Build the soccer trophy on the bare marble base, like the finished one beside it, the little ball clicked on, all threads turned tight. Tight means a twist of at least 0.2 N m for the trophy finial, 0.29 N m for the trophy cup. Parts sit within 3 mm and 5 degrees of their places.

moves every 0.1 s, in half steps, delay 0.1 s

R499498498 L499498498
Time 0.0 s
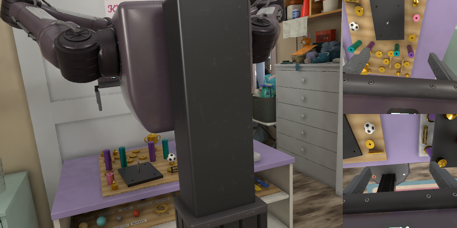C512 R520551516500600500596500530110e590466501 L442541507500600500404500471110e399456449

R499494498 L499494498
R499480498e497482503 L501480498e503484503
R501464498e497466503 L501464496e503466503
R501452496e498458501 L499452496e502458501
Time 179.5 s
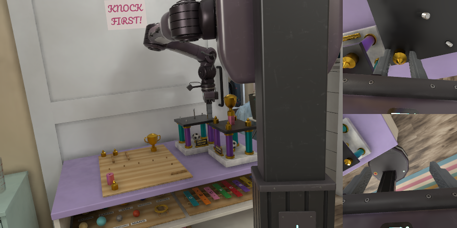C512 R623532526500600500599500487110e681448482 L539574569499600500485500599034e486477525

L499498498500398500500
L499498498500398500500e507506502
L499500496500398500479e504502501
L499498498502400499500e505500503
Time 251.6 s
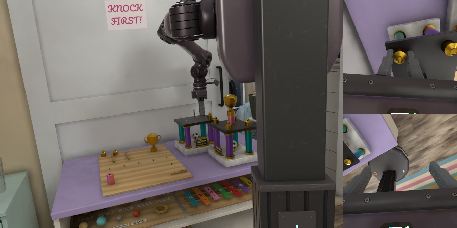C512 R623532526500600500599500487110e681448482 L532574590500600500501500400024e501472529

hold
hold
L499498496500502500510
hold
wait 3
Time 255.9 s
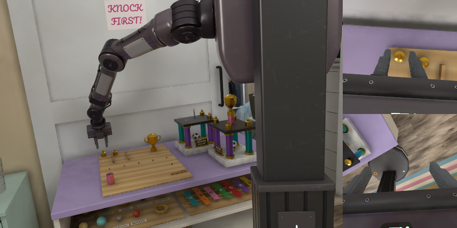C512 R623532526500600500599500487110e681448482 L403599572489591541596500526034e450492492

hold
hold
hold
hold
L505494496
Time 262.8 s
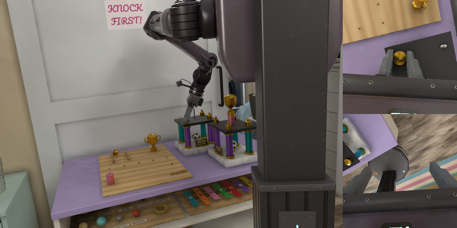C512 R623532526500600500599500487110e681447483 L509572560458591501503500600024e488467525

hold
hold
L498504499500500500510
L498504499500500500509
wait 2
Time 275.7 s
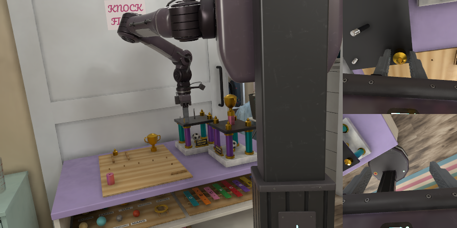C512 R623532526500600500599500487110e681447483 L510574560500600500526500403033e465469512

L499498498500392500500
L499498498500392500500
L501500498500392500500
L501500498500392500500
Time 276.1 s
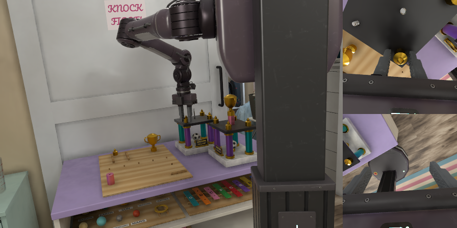C512 R623532526500600500599500487110e681447483 L510574560500600500589500455033e463474511

L499498498500392500500e501512504
L499498498501392502500
L501496498500392500500
L501498498500392500500
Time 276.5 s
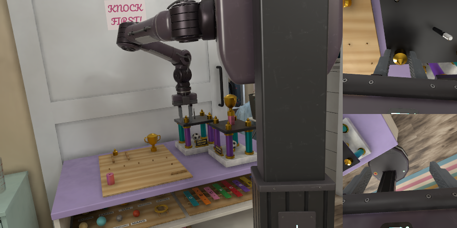C512 R623532526500600500599500487110e681448482 L510574560500600500594500535033e462477511

L499500496500390500500e502510501
L501498498500392500500
L499498498500392500500
L499500496500392500500
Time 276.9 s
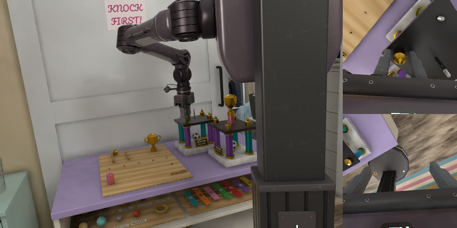C512 R623532526500600500599500487110e681447483 L510574560500600500536500593033e462479510

L501498498500392500500
L501498498501392502500e505510503
L501498498500392500500
L501498498500392500480e505504505
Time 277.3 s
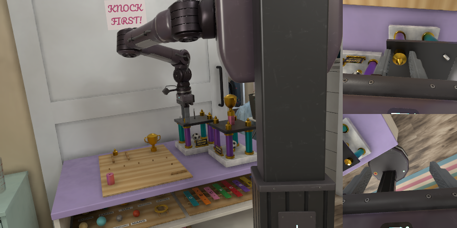C512 R623532526500600500599500487110e681447483 L510574560500600500455500589033e462482509

L499500498500392500500e506496507
L502498499500400500500
L501498496500438500500
L499498498500486500500
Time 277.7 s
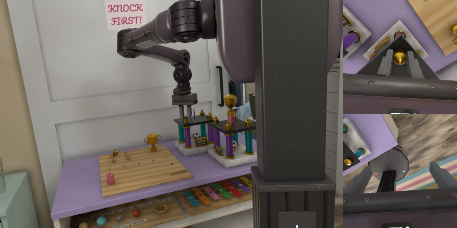C512 R623532526500600500599500487110e681448482 L510574560500600500409500541024e462482509

L499498498500542500500
L499498498500588500500e506488507
L499498498500606500500
L499498498500608500500
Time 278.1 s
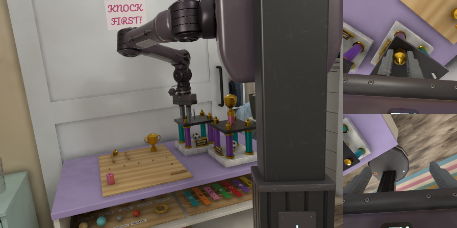C512 R623532525500600500599500487110e681447483 L510574560500600500444500583024e462480510

L499498498500608500500e506486507
L499498498500608500500
L499498498500608500500
L499498498500608500500
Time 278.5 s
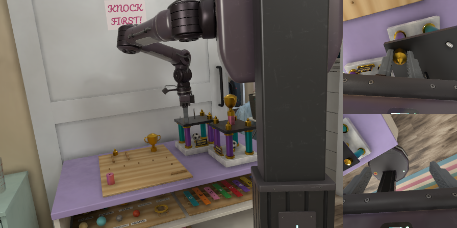C512 R623532526500600500599500487110e681447483 L510574560500600500523500597024e462478510

L499498498500610500500e509484510
L499498498500608500500
L499498498500608500500
L499498498500608500500
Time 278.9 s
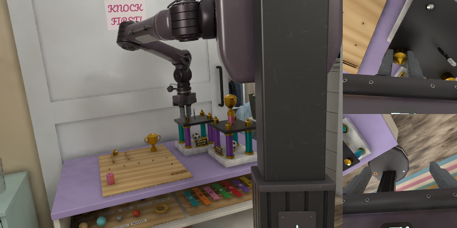C512 R623532526500600500599500487110e681448483 L510574560500600500588500548024e463475511

L499498498500608500500e508480508
L499498498500610500500
L499498498500608500500
L499498498500608500500
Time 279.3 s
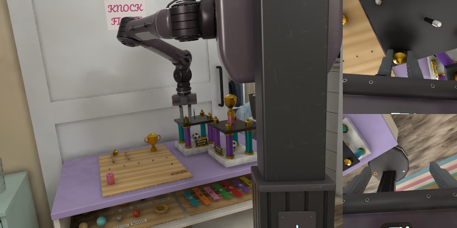C512 R623532526500600500599500487110e681448483 L510574560500600500595500468024e464471512

L499496498500608500500
L499496498500608500500
L499496498500610500500
L499496498500608500510
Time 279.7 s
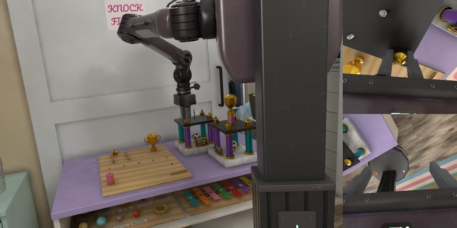C512 R623532526500600500599500487110e681448483 L510574560500600500539500408024e465468513

L499496498500608500509e510494508
L499496498500602500500
L499496498500562500500
hold
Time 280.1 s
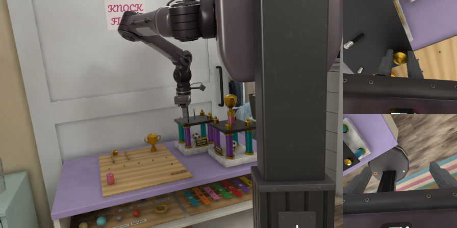C512 R623532526500600500599500487110e681447483 L510574560500600500472500404033e466466513

hold
L501500498500500500500
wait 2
L499498496
hold
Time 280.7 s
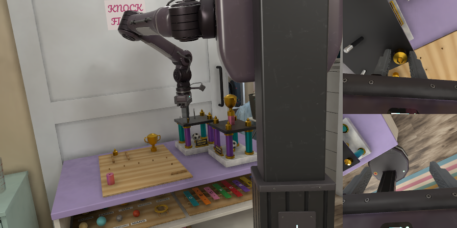C512 R623532526500600500599500487110e681447483 L510574560500600500471500404033e466466513

hold
L501498498500454500500
L501498498500408500500
L499500498501392502500
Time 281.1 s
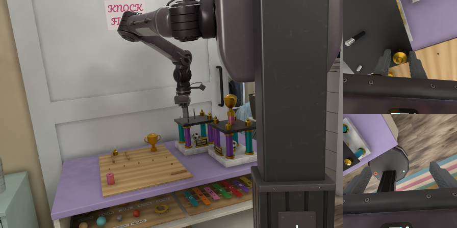C512 R623532526500600500599500487110e681447483 L510574560500600500505500400033e465468512

L499500498500392500500
L499498498500392500500
L499498498500392500500
L501498498500392500500
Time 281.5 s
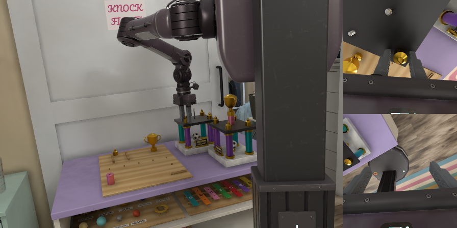C512 R623532526500600500599500487110e681447483 L510574560500600500578500437033e464473512

L499498498500390500500
L499498498500392500500
L501498498501392502500e502512501
L501498498501392502500
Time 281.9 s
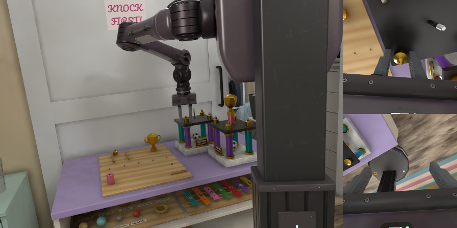C512 R623532526500600500599500487110e681448482 L510574560500600500599500516033e463476511

L501498498500392500500
L501498498502392499500e502512501
L499500496500392500500
L499500496500392500500
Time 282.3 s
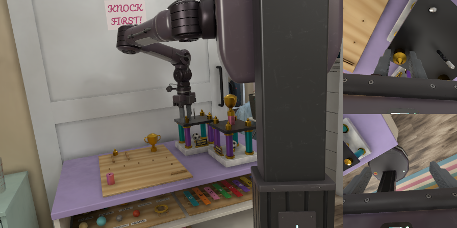C512 R623532526500600500599500487110e681447483 L510574560500600500555500583033e462479510

L499500498500392500500
L502498499500392500500e505506505
L501498498500392500500
L501496498500392500500
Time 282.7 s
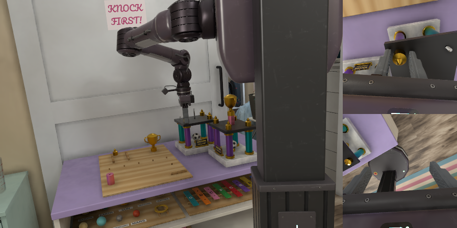C512 R623532526500600500599500487110e681448482 L510574560500600500475500597033e462481509

L499498496500390500480e502508501
L499500496500392500500
L501498498500400500500e506492507
L501498498500438500500
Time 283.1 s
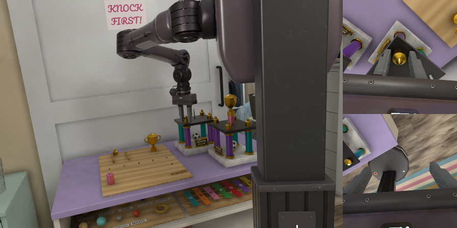C512 R623532526500600500599500487110e681448482 L510574560500600500413500548032e462482509

L502496499500486500500
L500498500500542500500
L500498500500588500500
L500498500500606500500e509484510
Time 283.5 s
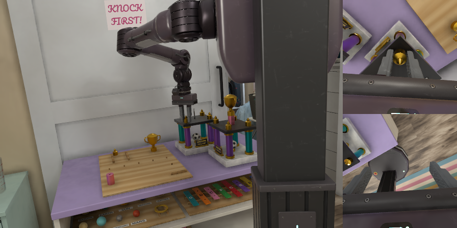C512 R623532525500600500599500487110e681448483 L510574560500600500427500569024e462481510

L500498500500608500500
L500498500500610500500
L499498498500610500500
L501498498500608500500e508484508
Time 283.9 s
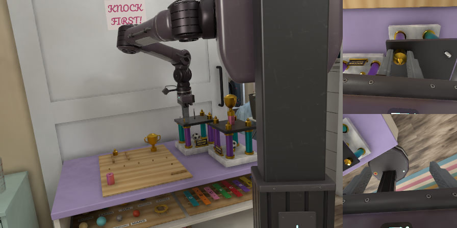C512 R623532526500600500599500487110e681448483 L510574560500600500503500600024e462478510

L501498498500608500500
L501498498500608500500
L501498498500608500500
L501498498500608500500e508482508
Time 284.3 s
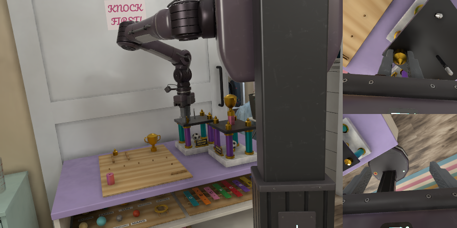C512 R623532526500600500599500487110e681447483 L510574560500600500576500565024e463475511

L499498498500608500500
L499498496500608500500
L499498496500608500500
L499496496500608500500
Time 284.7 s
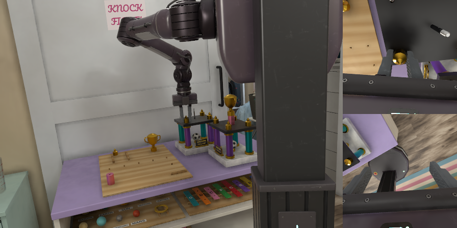C512 R623532526500600500599500487110e681448482 L510574560500600500599500488024e464471512

L499496496500608500500
L499496496500610500500
L499496496500610500500
L499496496500608500500
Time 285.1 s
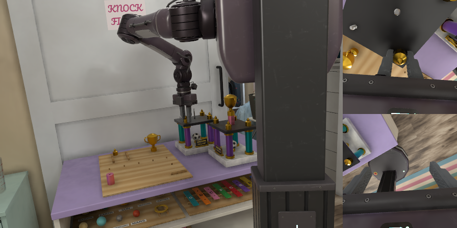C512 R623532526500600500599500487110e681448482 L510574560500600500557500418024e465468512

L497496497500608500510
L498496499500608500509e508494506
L498496499501600502500e505504505
L498496499501562502500
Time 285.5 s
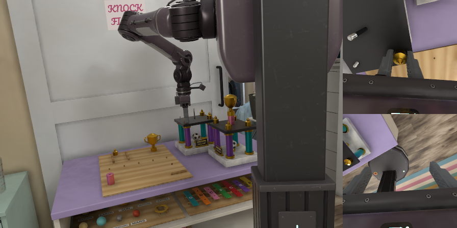C512 R623532526500600500599500487110e681447482 L510574560500600500480500402024e466467513

hold
L499498498500502500500
hold
hold
hold
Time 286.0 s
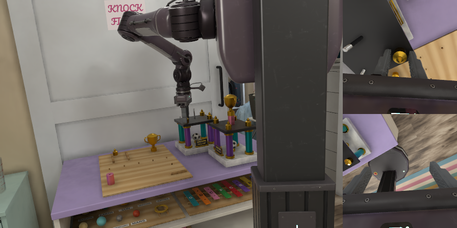C512 R623532526500600500599500487110e681448483 L510574560500600500471500404033e466467513

L501498498500454500500
L501498498500408500500
L499498498500392500500
L499500496500392500500
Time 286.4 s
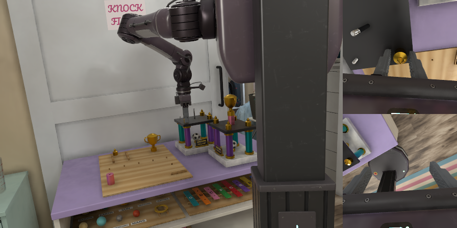C512 R623532526500600500599500487110e681448482 L510574560500600500526500404033e465470512

L501500498500392500500
L501498498500392500500e501512502
L499498498500392500500
L499498498501392502500
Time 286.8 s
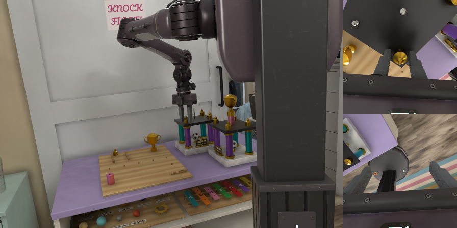C512 R623532526500600500599500487110e681447483 L510574560500600499589500455033e463473511

L501498498501392502500
L501498498502392499500
L499500498502392499500e500508500
L499498496500392500500
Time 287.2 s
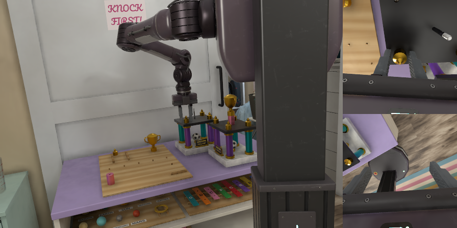C512 R623532526500600500599500487110e681447483 L510574560500600500593500536033e462476511

L501496498500392500500
L501498498500392500500
L501500498500392500500
L499500498500392500500
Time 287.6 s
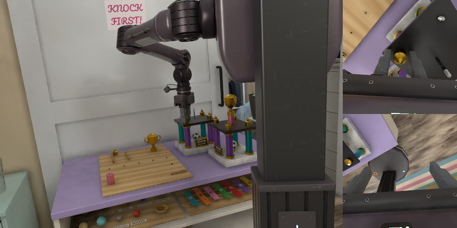C512 R623532526500600500599500487110e681447483 L510574560500600500536500593033e462480510

L499498498500392500500e502508501
L501498498500392500500
L501498498500392500500
L501498498500390500480e505504505
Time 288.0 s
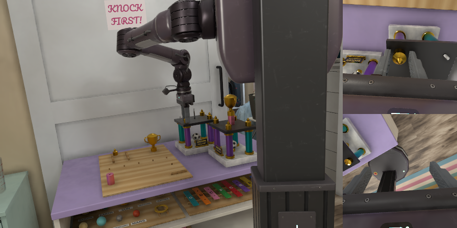C512 R623532526500600500599500487110e681448482 L510574560500600500456500590033e462482509

L499498498500392500500
L501498498500400500500e506494507
L499500496500438500500
L500496500500486500500
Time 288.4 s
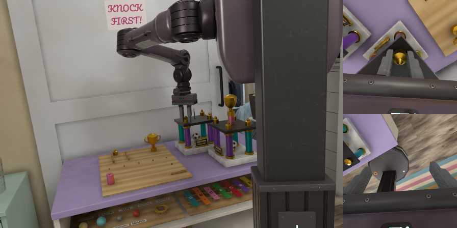C512 R623532526500600500599500487110e681448482 L510574560500600500409500542024e462481509

L500496500500542500500
L500496500502588499500
L500496500502606499500e506486507
L500496500502610499500
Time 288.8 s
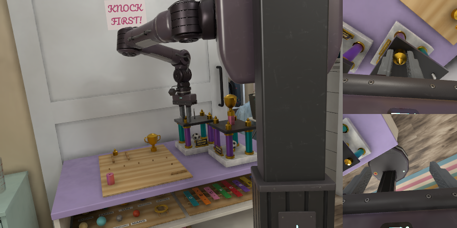C512 R623532526500600500599500487110e681448482 L510574560500600500443500582024e462480510

L500496500500608500500
L501496498500608500500e509484510
L501496498500608500500
L501496498500610500500
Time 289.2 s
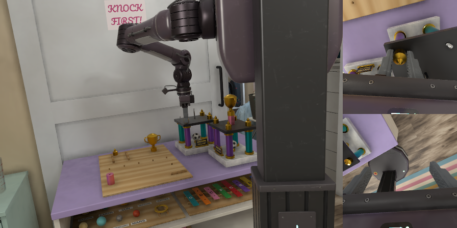C512 R623532526500600500599500487110e681448483 L510574560500600500523500597024e463476511

L501496498500608500500
L501496498500608500500e508486508
L501496498500608500500
L499496498500610500500
